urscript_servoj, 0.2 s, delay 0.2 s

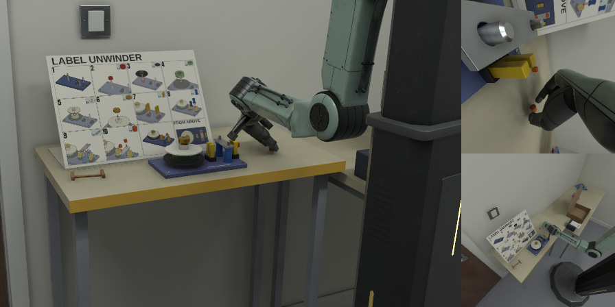R joints 6 -1 93 -45 -58 2, 543 -207 873, -13 -68 -72, 98 -19 0, 15, tips 20 32 148, 21 80 150, 8 53 89, -14 48 80. Torso joints 772. Base. Camera -688 893 1372, 75 -59 -31, -61 -79 4
servoj([0.1122, -0.0166, 1.6204, -0.7882, -1.0048, 0.0361])
rq_move(221)
set_thumb([0.020, 0.032, 0.148])
set_index([0.021, 0.080, 0.150])
set_middle([0.008, 0.053, 0.089])
set_ring([-0.014, 0.048, 0.080])
set_torso([0.772])
set_base([0.000, 0.000, 0.0000])

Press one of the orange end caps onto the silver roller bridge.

servoj([0.1216, -0.0169, 1.6000, -0.7933, -0.9815, 0.0459])
rq_move(226)
set_thumb([0.020, 0.035, 0.148])
set_index([0.020, 0.078, 0.150])
set_base([0.000, 0.000, 0.0001])
